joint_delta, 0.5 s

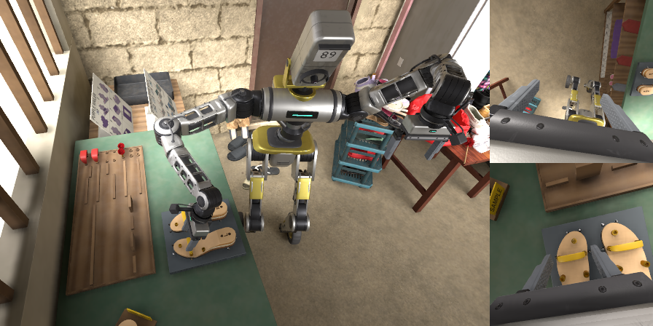R joints 85 62 -95 97 -115 89 112, 469 -404 873, 10 -37 -92, -96 -27 0, 69. L joints 155 33 -131 80 139 -103 33, 412 231 1230, 0 0 -100, 0 -100 0, 110. Torso joints 377. Base. Camera 983 -289 1787, -69 7 -72, 4 100 6

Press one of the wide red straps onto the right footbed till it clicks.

R503689514583477476397500 B500500500
